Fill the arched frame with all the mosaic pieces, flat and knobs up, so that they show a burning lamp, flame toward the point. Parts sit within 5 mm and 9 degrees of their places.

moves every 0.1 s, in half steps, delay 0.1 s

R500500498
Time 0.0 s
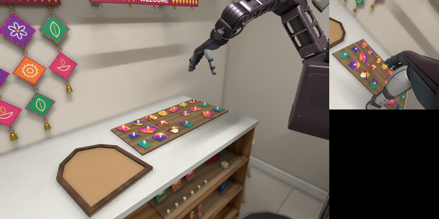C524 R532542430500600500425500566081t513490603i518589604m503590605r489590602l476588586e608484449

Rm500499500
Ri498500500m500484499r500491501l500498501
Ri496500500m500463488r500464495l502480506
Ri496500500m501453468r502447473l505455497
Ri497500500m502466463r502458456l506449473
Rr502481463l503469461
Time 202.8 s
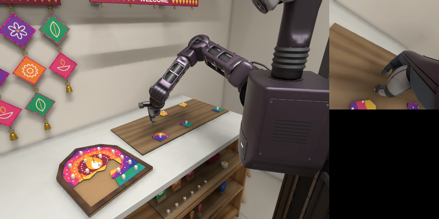C524 R483608461498600504472496596015t513520605i513559606m506536562r492534555l482533550e536526464

R568498607500516500500e614550548
R568500607500516500500e612556536
R568500607502516500500e613566526
R570500607502516500500e603572515
R570500607502516500500e590560505
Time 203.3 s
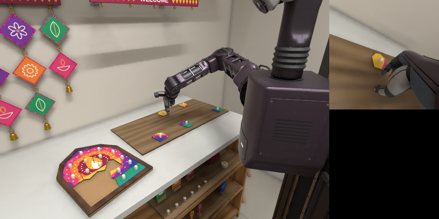C524 R501608490499600504485496599015t513520605i513559606m506536562r492534555l482533550e566540476

R571498609502516500500e572544498
R568498607502516500500e556530494
R568498607502516500500e542520494
R566498604502514500500e530512496
R556498591502512500500e516506500
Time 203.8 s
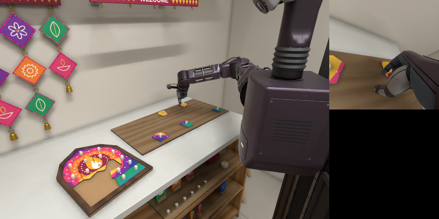C524 R520608519500600504500496600015t513520605i513559606m506536562r492534555l482533550e584551475

R545498574502510500500e506502501
R532498552502508502500e500500502
R519496532502506502500
R508498515
hold
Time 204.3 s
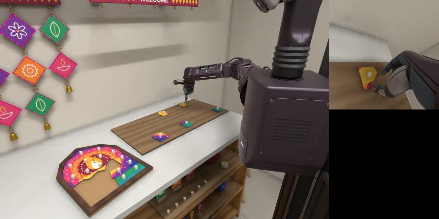C524 R529608534500600504507496600015t513520605i513559606m506536562r492534555l482533550e586552475

hold
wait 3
R497498496
hold
hold
hold
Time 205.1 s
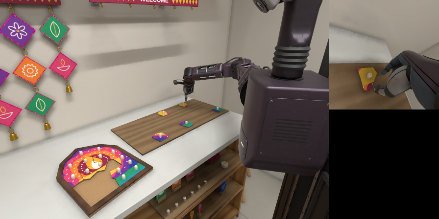C524 R529608534500600504507496600015t513520605i513559606m506536562r492534555l482533550e586552475

R493508509
R486518518t500502500i500498500
R483526523
R485530520t500503499i500497499e460498506
R490530512t500502500
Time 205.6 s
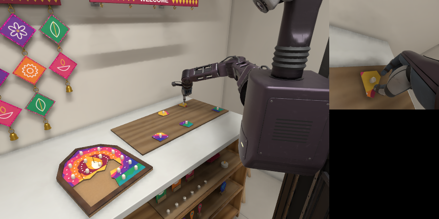C524 R526612538500600504507496600013t513521605i513557606m506536562r492534555l482533550e581550476

R497528505t500501500i500499500
R500520500
R500514498
hold
hold
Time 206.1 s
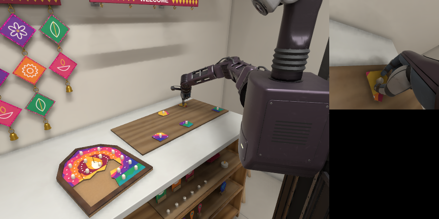C524 R525618540500600504507496600011t513523605i513556606m506536562r492534555l482533550e576550476

hold
Rt500505500i500494500
hold
Rt500505500i501494500
Rt500505500i501494500
Rt500505500i501494500
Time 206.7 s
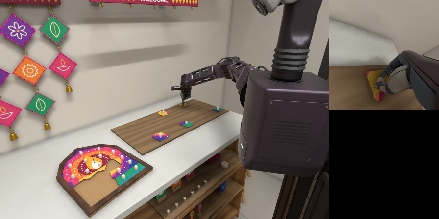C524 R525618540500600504507496600003t513527605i513550606m506536562r492534555l482533550e576550476

Rt500502499i500497499
R500496498i500497498m500500499r500500499l500500499
R502490498
R500478498i500498499m500500498r500501498l500500498
R499468496
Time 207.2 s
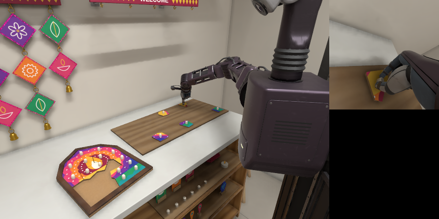C524 R526617540500600504507496600003t513527605i513549605m506536561r492534554l482533549e576550476

R499466496
R500466498
R502476498
R502486498
hold
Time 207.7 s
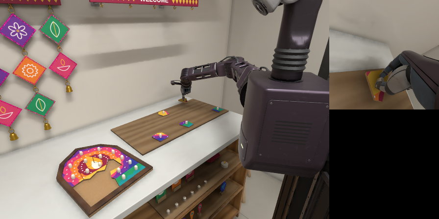C524 R526609540500600504507496600003t513527605i513549605m506536560r492534553l482533548e579550476

hold
hold
R489500483500490498500
R481500464498478500500
R470498444498466500500
R463498429498456500500
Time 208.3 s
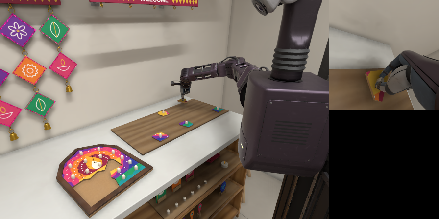C524 R524609536500600504500496600003t513527605i513549605m506536560r492534553l482533548e581551476

R455498416496446501500
R448498407494442501500
R445500403494440499500
R445500401496438499500
R445500403496438499500
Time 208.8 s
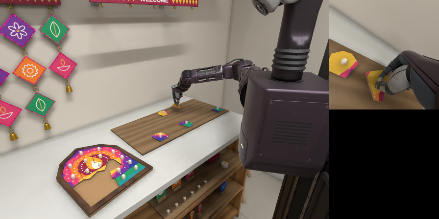C524 R512609515499600500454499589003t513527605i513549605m506536560r492534553l482533548e588553475

R445500403495438497500
R445500403495438497500
R445500401495438497500
R445500401495438497500
R445500403495438497500
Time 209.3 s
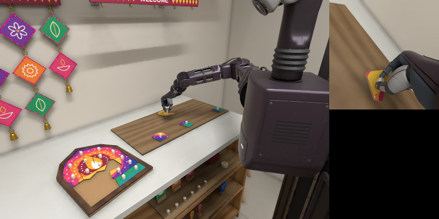C524 R498609490503600498414503551003t513527605i513549605m506536560r492534553l482533548e583551476

R445500403495438497500
R445500401497438496500
R445498403497440496500
R447500403499440496500
R447500401499438496500
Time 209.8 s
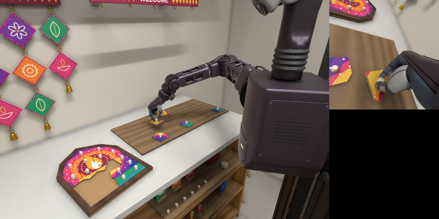C524 R484609464508600498400507498003t513527605i513549605m506536560r492534553l482533548e568548476

R447500403499440496500e409486483
R447498403499440496500e403486476
R447498403501440496500
R447500403501440496500
R447500403502438498500
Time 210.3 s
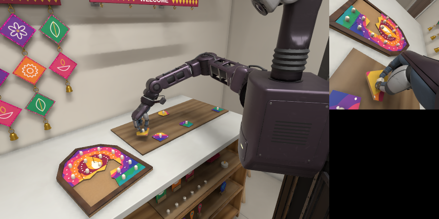C524 R470610439511599504417512445003t513527605i513549605m506536560r492534553l482533548e544544471

R449500400502438498500
R449498400502438498500e406510435
R449498402504440497500e404512423
R450500406504442499500e411518416
R457506415502448500500e425520418
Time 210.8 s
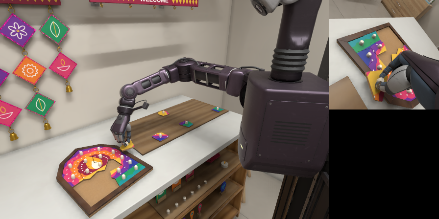C524 R456610414510599512459515410003t513527605i513549605m506536560r492534553l482533548e518547455

R466510430502456500500e440516422
R477512451502470502500
R485508468502482502500
R494504485502490502500
hold
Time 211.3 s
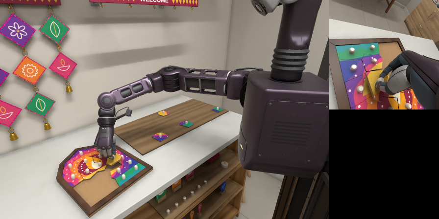C524 R448612398506598517492517402003t513527605i513549605m506536560r492534553l482533548e504552438

hold
hold
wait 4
R504504497500502502500
R504508497499502504500
R504512497
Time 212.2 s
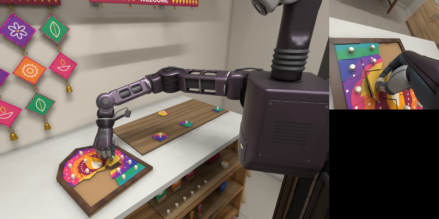C524 R447613397504598517493517402003t513527605i513549605m506536560r492534553l482533548e504552437

R502512498500500502500
R501512496
R501510496
R499506496
R499502492
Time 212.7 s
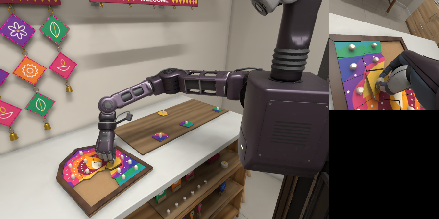C524 R448616397503599517493517402003t513527605i513549605m506536560r492534553l482533548e504554438

R499500490
R499500490
R499502494494500503500e500502502
R502502498489500506500e510504515
R503502504485500506500
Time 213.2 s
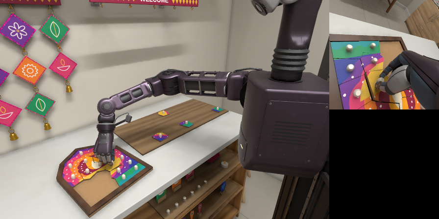C524 R447617395503599515492515401003t513527605i513549605m506536560r492534553l482533548e504554437

R503504504483500507500
R502506502483500507500
R502504502485500506500
R502504502488500504500
R502502502492500503500
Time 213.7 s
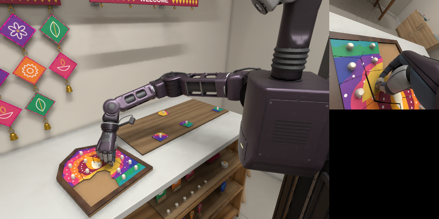C524 R447618396497600501492501400003t513527605i513549605m506536560r492534553l482533548e508559442

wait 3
Ri500499500
Rt500499500i500499500
Rt500498500i500502500
Rt500495500i500504500
Rt500494500i499508500m500500501r500500501l500500501
Rt500493500i499506500
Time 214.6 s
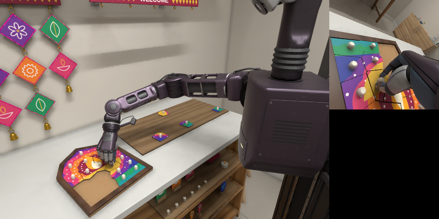C524 R447618396496600497492497400005t513526604i513551606m506536560r492534553l482533548e508560443

Rm500500502r500500501l500500501
Rt500496500r500500501l501500501
R502494498t500495500i500502500
R502484498
R500470500500500498500t500501500r500499501
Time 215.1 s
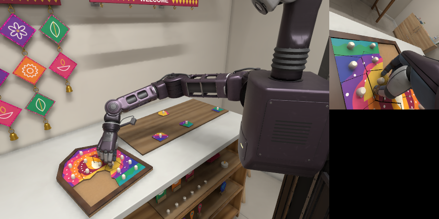C524 R447618396496600497492497400016t513518604i512557606m506536562r492534555l482533550e509560443

R498460502497500492500t500503500
R490460512497500492500
R480464527
R480476529t500501500
R490488516
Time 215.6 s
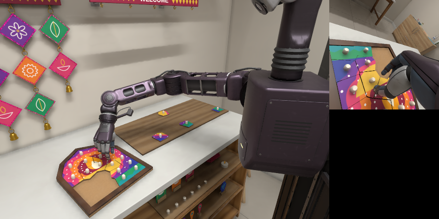C524 R445609400500600496492496400016t513519604i512559606m506536562r492533556l483533550e507556442

R498496502
hold
hold
R511500517500506500500e513490520
R522498539500512500500
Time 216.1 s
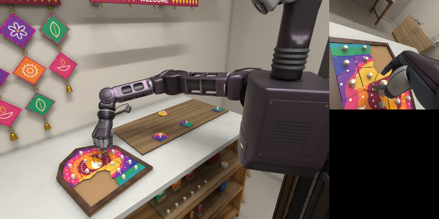C524 R444608402500600496492496400015t513520604i512559606m506536562r492533556l483533550e507556441

R534498566500520500500
R543498585500526500500
R549498602500530500500
R555498611500532500500e583492573
R558500617500534498500e592490565
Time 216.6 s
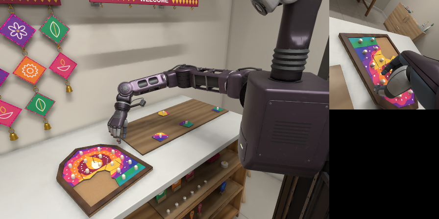C524 R454608423498600496470496405015t513520604i512559606m506536562r492533556l483533550e520554457

R557498615500536498500e591492555
R559498615500536500500e590494548
R559498615502534500500
R558498617502534500500
R555500615500534500500
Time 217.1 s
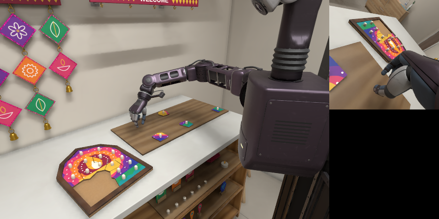C524 R469608454497600497442496419015t513520604i512559606m506536562r492533556l483533550e544552471

R556498617500536500500
R558498617500536500500
R557498615502536498500e548494509
R557498615502534498500e535494505
R557498615502534500500e525502504
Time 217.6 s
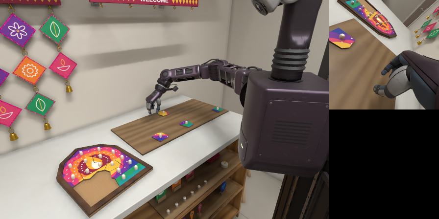C524 R483608486497600497419496442015t513520604i512559606m506536562r492533556l483533550e560553476

R555500613500534500500e516504500
R549498600502530500500
R540498579502526500500
R526498555502518500500
R517498534500510500500
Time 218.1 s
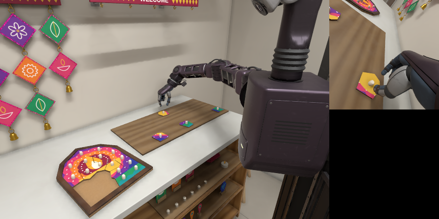C524 R496608512496600498406495465015t513520604i512559606m506536562r492533556l483533550e564553476

R508500515502504500500
R503498504502502500500
hold
hold
hold
hold
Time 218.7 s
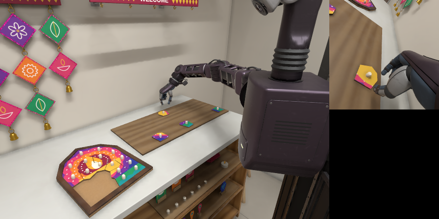C524 R497608515496600499405496468015t513520604i512559606m506536562r492533556l483533550e562554476

hold
R499500496
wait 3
R494506487
R486518476i500497499
R484526472t500502500i500496499m499500499r500500499
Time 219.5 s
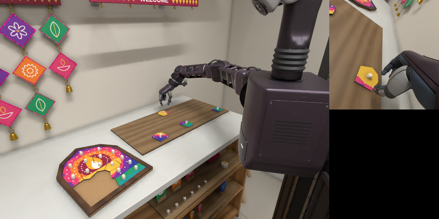C524 R496609514496600499405496468015t513520604i512559606m506536562r492533556l483533550e563554476

R486530476t500503500i500498500m499500500r499500500
R491530483t500502500i500499500r500500499
R497528490t500502500m500500501r500501500
R499520496i500498500m501500500
R500514498t500499500i500501500
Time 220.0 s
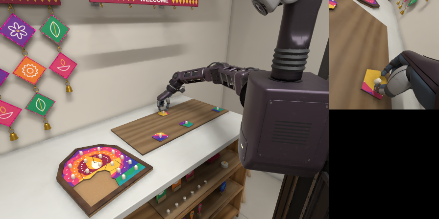C524 R494617510496600499405496468011t513523604i513556605m505536562r492534555l482533550e563556476

Rt499500500i500501500
Ri500501500m499500500
Rt500501500
Rt500505500i500496500
hold
Rt500504500i500495500
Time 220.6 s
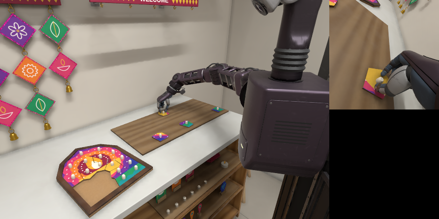C524 R493618510496600499405496468008t512525604i513554605m505536562r492534555l482533550e562557476

Rt500504500i500495500
Rt500504500i500495500
Rt500501500i500498500
Rt500502499i500498499
Rm500500499r500500499l500500499
R502496498r500500498
R501488496m500500498
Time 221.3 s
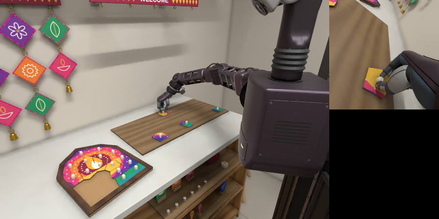C524 R493618510496600499405496468003t512528604i513550605m505536562r492534555l482533549e562557476

R499478496l500500499
R500468498
R502464500
R502466498
R501476496
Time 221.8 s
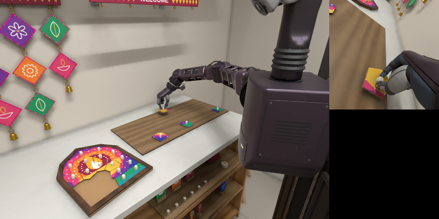C524 R494611510496600499405496468003t512528604i513550605m505537560r492534553l482533548e564555476

R501488496
R500496498
hold
hold
R493498477500506500500
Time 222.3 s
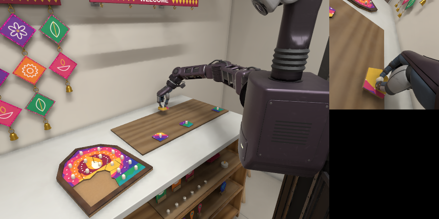C524 R494609510496600499405496468003t512528604i513550605m505537560r492534553l482533548e564554476

R483498454500512500500
R473498429500520500500
R465498410500526500500
R456498391500530500500
R450498380498534500500
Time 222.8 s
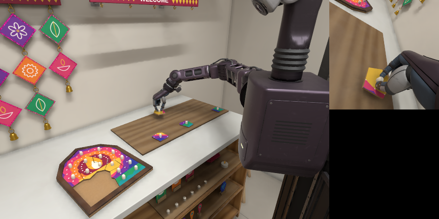C524 R487609494496600500401496484003t512528604i513550605m505537560r492534553l482533548e571553476

R447496372498536502500
R449496372498536502500
R449498374500534500500
R448500376500536500500
R448500378498536500500e399486484
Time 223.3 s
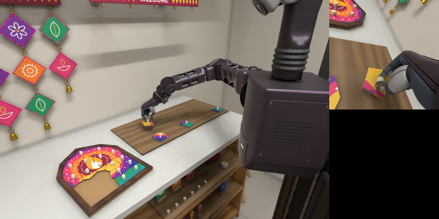C524 R474609462497600501401496514003t512528604i513550605m505537560r492534553l482533548e564552476

R448498376498536502500e385482470
R448496378500536502500e377494457
R450500376500536500500e373502444
R450498376498536500500
R452498376500536500500
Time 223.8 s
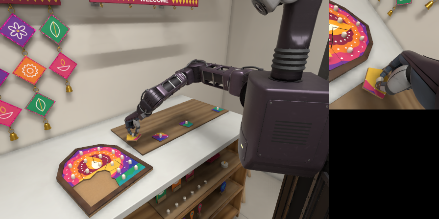C524 R461609430496600502411496545003t512528604i513550605m505537560r492534553l482533548e534551467

R452500376500536500500
R452500376500536500500e379400352
R450494378500536500500e399400333
R452494380500534500500e425442331
R458504393500528500500e450480354
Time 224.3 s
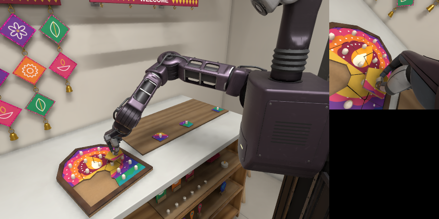C524 R447609398498600503430496571003t512528604i513550605m505537560r492534553l482533548e503538434

R467512412500524500500e466508378
R477512437500516500500e481526422
R486510458500510500500t501502500
R495506480
R501502492500502502500
